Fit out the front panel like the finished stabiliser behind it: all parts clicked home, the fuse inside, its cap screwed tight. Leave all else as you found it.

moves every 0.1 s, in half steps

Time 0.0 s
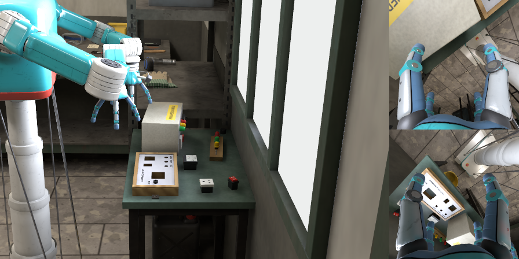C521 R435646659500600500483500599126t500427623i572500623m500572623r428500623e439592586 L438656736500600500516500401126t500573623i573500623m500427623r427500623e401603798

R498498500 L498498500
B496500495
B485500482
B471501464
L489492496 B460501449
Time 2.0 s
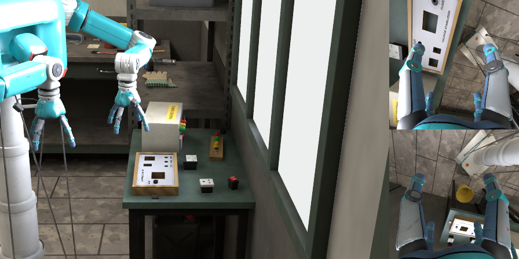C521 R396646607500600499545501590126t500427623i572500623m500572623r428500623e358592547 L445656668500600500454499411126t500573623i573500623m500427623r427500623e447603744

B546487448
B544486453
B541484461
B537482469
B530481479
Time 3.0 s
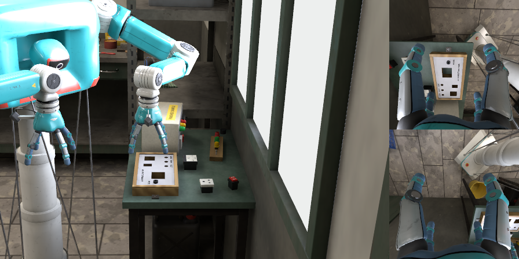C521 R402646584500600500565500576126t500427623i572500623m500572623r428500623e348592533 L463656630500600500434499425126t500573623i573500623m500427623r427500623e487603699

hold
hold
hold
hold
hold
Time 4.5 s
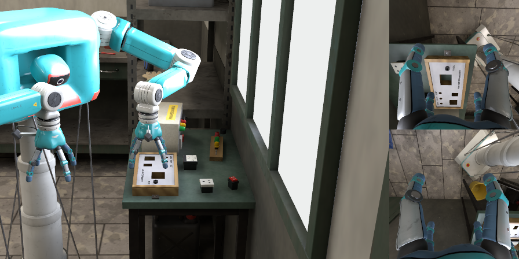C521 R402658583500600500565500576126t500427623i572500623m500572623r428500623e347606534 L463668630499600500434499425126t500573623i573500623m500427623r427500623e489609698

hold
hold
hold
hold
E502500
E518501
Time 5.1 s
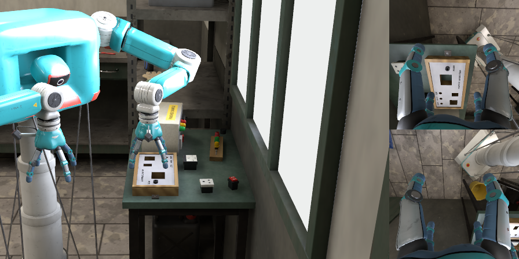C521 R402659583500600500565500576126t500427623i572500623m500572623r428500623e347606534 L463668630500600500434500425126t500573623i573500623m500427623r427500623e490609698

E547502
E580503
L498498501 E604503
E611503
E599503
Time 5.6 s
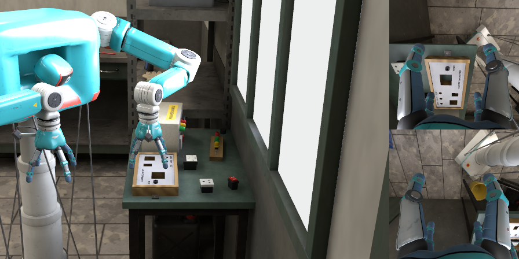C521 R402659583500600500565500576126t500427623i572500623m500572623r428500623e347606534 L463668630500600500434500425126t500573623i573500623m500427623r427500623e490609698

E569502
hold
hold
hold
hold
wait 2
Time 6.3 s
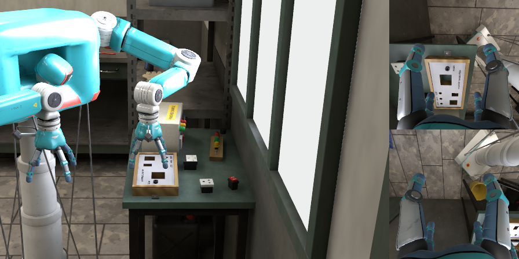C521 R402659583500600500565500576126t500427623i572500623m500572623r428500623e347606534 L463668630500600500434500425126t500573623i573500623m500427623r427500623e490609698

L500496504t500499500i499500500m500501500r501500500
L508486514500498500500t500491500i491500500m500509500r509500500
L518476526500496500500t500488500i488500500m500512500r512500500
L526476536500494500500t500489500i489500500m500511500r511500500
L531482544500492500500t500491500i489500500m500511500r511500500
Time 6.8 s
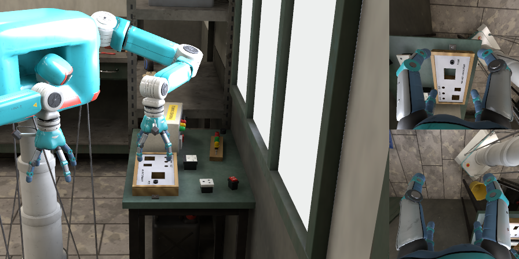C521 R402659583500600500565500576126t500427623i572500623m500572623r428500623e347606534 L468664636500600500437500422108t500561623i561500623m500439623r439500623e491606703

L533488546500492500500t500494500i489500500m500511500r511500500
L535492544500494500500t500495500i489500500m500511500r511500500
L535492544500494500500t500495500i489500500m500511500r511500500
L533492546500492500500t500494500i489500500m500511500r511500500
L533494546500492500500t500493500i496500500m500504500r504500500
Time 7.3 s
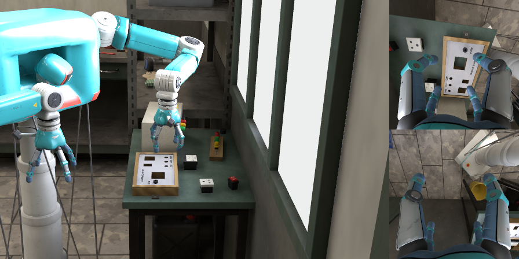C521 R402659583500600500565500576126t500427623i572500623m500572623r428500623e347606534 L478663648499600500443499418083t500552624i545500624m500455624r455500624e493602718

L535496544500492500500t500492500i495500500m500505500r505500500
L535496544500492500500t500491500i497500500m500503500r503500500
L533498546500492500500t500499500i492500499m500508499r508500499
L533498546500494500500t500485497i472500493m500528493r528500493
L535498546502494498500t500497499i496500499m500504499r504500499
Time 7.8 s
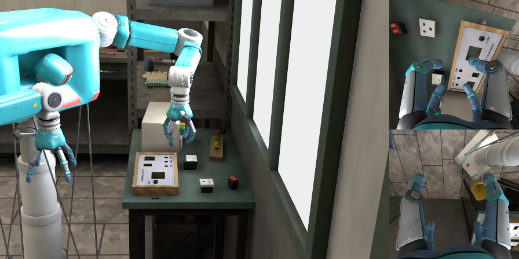C521 R402659583500600500565500576126t500427623i572500623m500572623r428500623e347606534 L487663660500600500449499414056t500539623i530500621m500470621r470500621e492597731

L535498544500492498500t500498500i505500501m500495501r495500501
L535498546500492500500
L535500546500492500500
L533502546500492500500i504500500m500496500r496500500
L533502544500494500500
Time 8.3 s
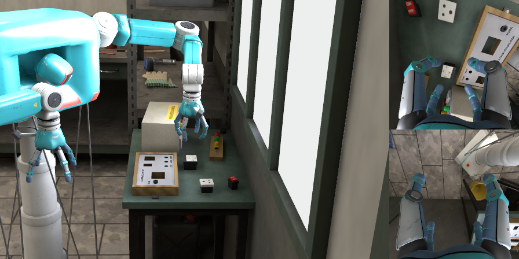C521 R402659583500600500565500576126t500427623i572500623m500572623r428500623e347606534 L496663671500600500455500411068t500541623i540500623m500460623r460500623e489592742

L535502544500494500500
L535502544500492500500
L533504544500492500500
L526506538500494500500
L520506528500496500500
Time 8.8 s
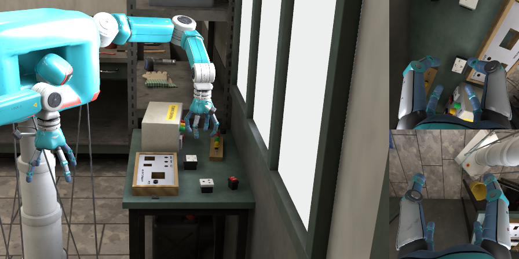C521 R402659583500600500565500576126t500427623i572500623m500572623r428500623e347606534 L506665684500600500461500408069t500541623i541500623m500459623r459500623e486588749

L510502516
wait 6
L498496500
hold
L498496502
hold
hold
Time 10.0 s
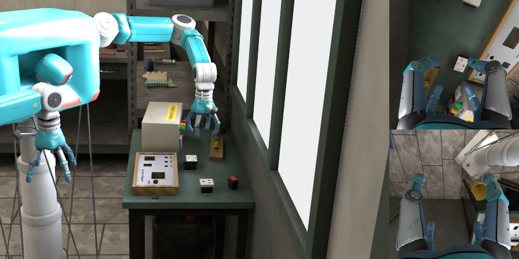C521 R402659583500600500565500576126t500427623i572500623m500572623r428500623e347606534 L507665685500600500461500408069t500541623i541500623m500459623r459500623e485587750

L490496506500488500500
L482500510500476500500
L472520514500464498500
L466544518500454498500
L468558518500456500500
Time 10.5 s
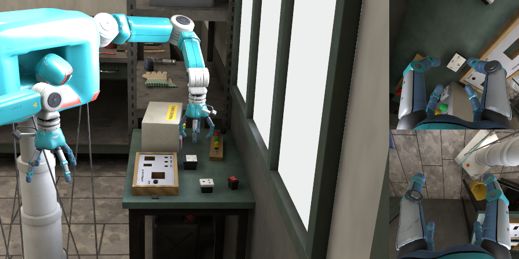C521 R402659583500600500565500576126t500427623i572500623m500572623r428500623e347606534 L500672688500600500491500400069t500541623i541500623m500459623r459500623e484589752

L474562514500466500500
L484548510500478500500
L490530504500490500500
L496514502500496500500
hold
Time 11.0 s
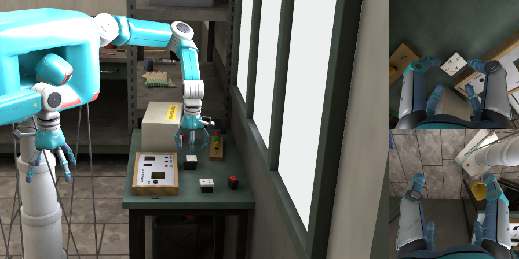C521 R402659583500600500565500576126t500427623i572500623m500572623r428500623e347606534 L497682690500600500506500400069t500541623i541500623m500459623r459500623e483595752

hold
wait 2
L500506500500500510500
L500518500498500518500
L500534502498500516500
L498544502500500512500
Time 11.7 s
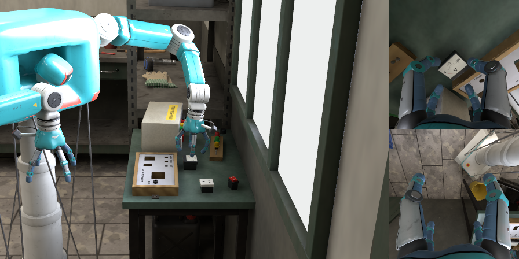C521 R402659583500600500565500576126t500427623i572500623m500572623r428500623e347606534 L498686690490600499505500400069t500541623i541500623m500459623r459500623e483598751

L496542502e504524484
L496532500
L498516500
hold
L498498502
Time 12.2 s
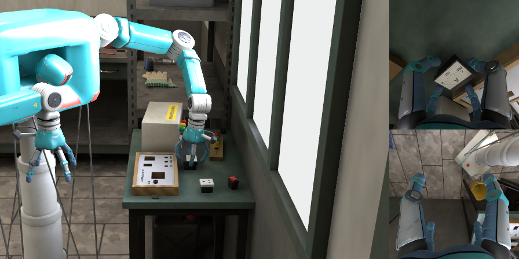C521 R402659583500600500565500576126t500427623i572500623m500572623r428500623e347606534 L497694690488599500505500400069t500541623i541500623m500459623r459500623e484602748

Lt500496500i496500500m500504500r504500500
Lt500488500i488500500m500512500r512500500
Lt500488500i488500500m500512500r512500500
Lt500496499i494500499m500506499r506500499
Lt500491497i487500496m500515496r513500496
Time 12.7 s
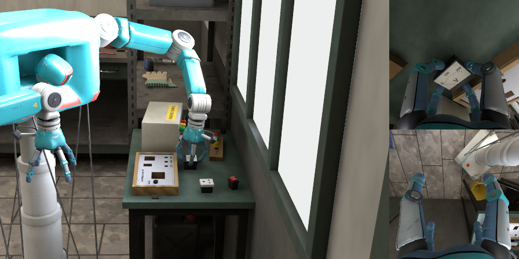C521 R402659583500600500565500576126t500427623i572500623m500572623r428500623e347606534 L497694690488599500505500400057t500534624i532500623m500464624r468500623e484602748

Lt500482492i477500490m500528488r523500490
L500494500t500477491i472500487m500533485r528500487
L498476498i474500488
L496454490
L482442468
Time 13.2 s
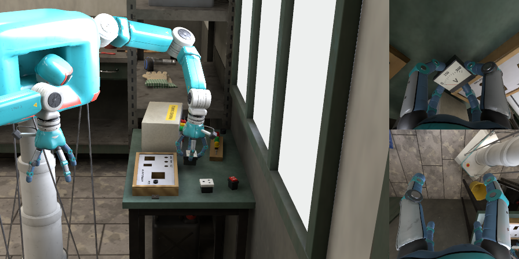C521 R402659583500600500565500576126t500427623i572500623m500572623r428500623e347606534 L496688688488599500506500400053t500533623i530500622m500466623r470500622e484600749

L461440446r526500489
L447450431
L439466421
L433480417
L433490417
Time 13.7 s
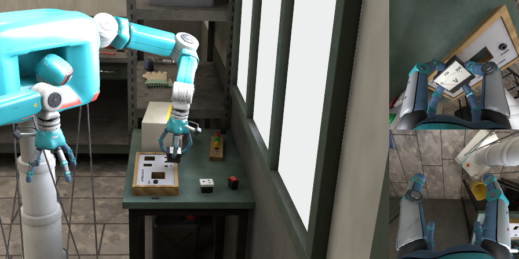C521 R402659583500600500565500576126t500427623i572500623m500572623r428500623e347606534 L480678667488599500505500400053t500533623i530500622m500466623r470500622e488603739

L437500423
L443508435
L459514456
L478514478
L490508492
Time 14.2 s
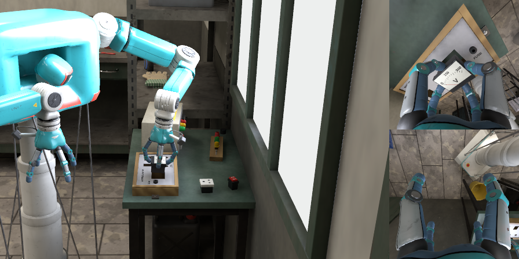C521 R402659583500600500565500576126t500427623i572500623m500572623r428500623e347606534 L470681655488599500506501400053t500533623i530500622m500466623r470500622e488612724

hold
hold
L500498502
hold
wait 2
L500506500500500494500
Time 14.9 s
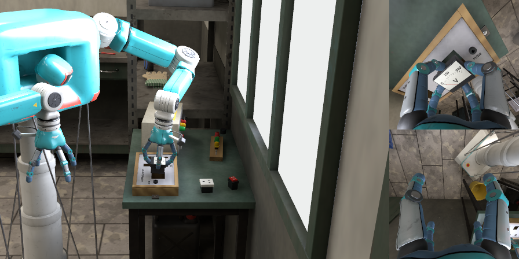C521 R402659583500600500565500576126t500427623i572500623m500572623r428500623e347606534 L470682654489599500506500400053t500533623i530500622m500466623r470500622e488613724

L502516500500500490500
L500522500500502492500
L500522500
L498520502
L498518502
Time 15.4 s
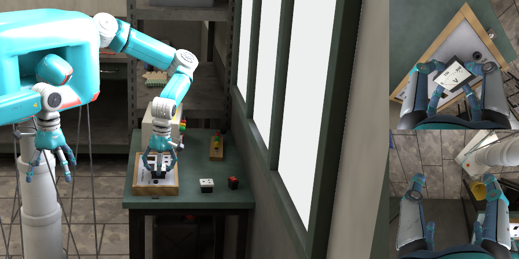C521 R402659583500600500565500576126t500427623i572500623m500572623r428500623e347606534 L470688654493600500505500400053t500533623i530500622m500466623r470500622e487616723

L500510502
hold
hold
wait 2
L498506500t500471485i465500481m500541476r535500481
L498512500t500476489i471500486m500534483r529500486
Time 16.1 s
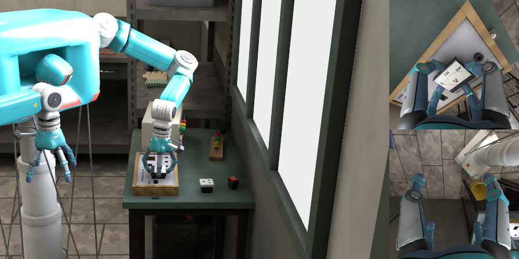C521 R402659583500600500565500576126t500427623i572500623m500572623r428500623e347606534 L470690654493600500505500400053t500533623i529500622m500466622r470500622e487617723

Lt500492498i489500497m500513497r511500497
Lt500501500i501500500m500499500r499500500
Lt500502500i502500500m500498500r498500500
L500492500t500503500i503500500m500497500r497500500
L500478500t500504500i503500500m500497500r497500500
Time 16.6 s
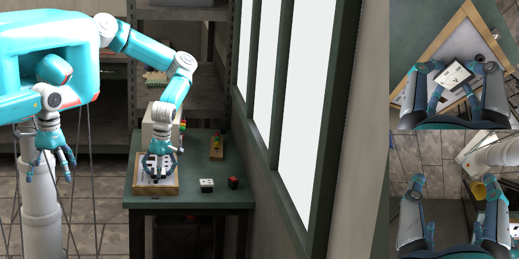C521 R402659583500600500565500576126t500427623i572500623m500572623r428500623e347606534 L470691654493600500505500400059t500536623i532500622m500463623r468500622e486617723

L498468502t500495499i494500499m500508498r506500499
L498476502500498498500t500481494i475500491m500527491r525500491
L498490502500500496500t500469487i461500479m500542479r539500479
L500496500500500496500t500499502i500500502m500500502r500500502
L498498500500500496500t500507505i511500507m500490506r489500507
